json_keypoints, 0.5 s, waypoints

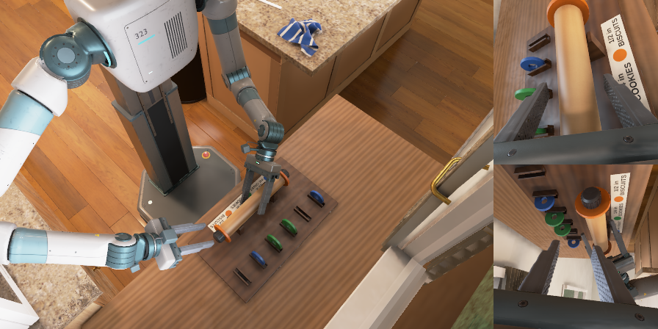R 504 -243 206, 26 74 -62, -94 33 1, 48. L 501 -37 73, 34 -69 -64, -88 0 -47, 82. Base. Camera 839 -405 1248, -34 35 -87, 72 70 -1
{"right": {"points": [473.0, -332.7, 280.4, 535.7, -254.8, 206.0, 471.7, -232.1, 206.7]}, "left": {"points": [459.8, 45.6, 149.2, 455.9, -37.1, 48.5, 545.9, -37.0, 96.6]}, "base": [0.0, 0.0, 0.000]}

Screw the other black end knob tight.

{"right": {"points": [473.0, -332.7, 280.5, 535.7, -254.7, 206.0, 471.6, -232.1, 206.8]}, "left": {"points": [449.0, 67.2, 168.5, 445.0, -15.4, 67.8, 535.0, -15.4, 115.8]}, "base": [0.0, 0.1, 0.000]}
